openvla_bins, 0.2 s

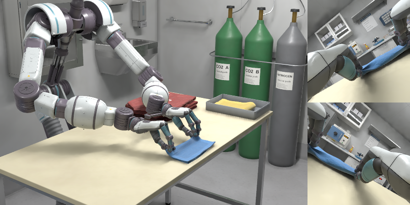R 68 191 1853, 54 83 -16, 60 -51 -61, 0, tips 22 44 154, 31 63 155, 6 64 154. L 184 142 2010, 54 83 -16, -60 51 62, 0, tips 22 -46 154, 29 -67 156, 6 -64 155. Base. Camera 764, 0 -96 -29

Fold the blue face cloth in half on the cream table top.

115 127 136 128 128 128 0 128 128 128 128 128 128 128 128 128 115 126 136 128 128 128 0 128 128 128 128 128 128 128 128 128 128 128 128
